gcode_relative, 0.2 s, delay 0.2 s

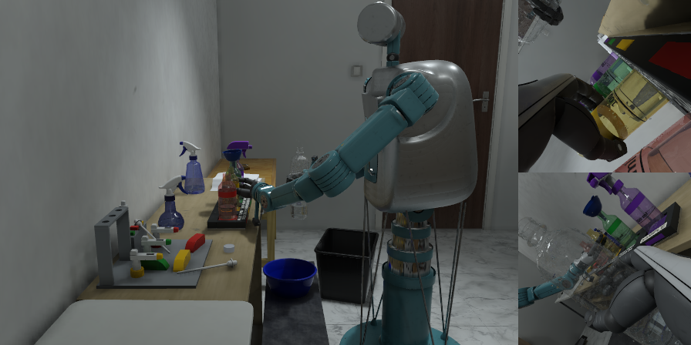R 356 -231 823, -28 96 7, 96 28 -3, 40, tips 14 16 123, 21 75 125, 4 66 128. L 600 -27 860, 94 -32 10, 32 95 0, 52, tips 15 -12 124, 21 -79 125, 4 -79 125. Base. Camera 401 1464 1225, 7 -98 -21, -100 -7 -2

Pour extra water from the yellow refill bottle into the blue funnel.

T1 G91 G1 X0.0 Y0.0 Z0.0 A0.0 B0.0 C0.0 S24.7
T2 G91 G1 X0.0 Y0.0 Z0.0 A0.0 B0.0 C0.0 S36.3
